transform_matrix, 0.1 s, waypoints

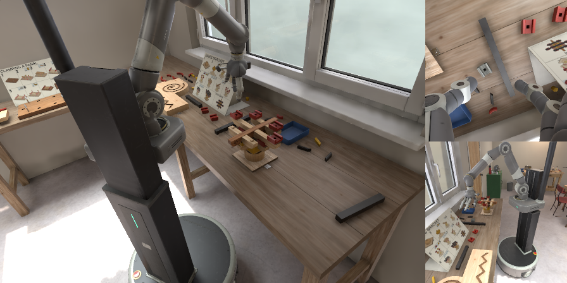R 551 -146 210, 4 9 -100, 82 57 8, 65, tips 0 -45 176, 30 123 159, 0 43 178, -30 125 157. Base. Camera -518 -621 754, 69 43 -58, 45 -89 -11
matrix: -0.571 0.820 0.042 0.551 0.819 0.567 0.087 -0.146 0.048 0.084 -0.995 0.210; gripper: 0.065; thumb: 0.000 -0.045 0.176; index: 0.030 0.123 0.159; middle: 0.000 0.043 0.178; ring: -0.030 0.125 0.157
base: 0.000 0.000 0.000

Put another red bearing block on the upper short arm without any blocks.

matrix: -0.758 0.651 0.023 0.573 0.651 0.755 0.083 -0.106 0.037 0.078 -0.996 0.200; thumb: 0.000 -0.046 0.176; index: 0.030 0.125 0.157; ring: -0.030 0.124 0.157
base: 0.000 0.000 -0.001
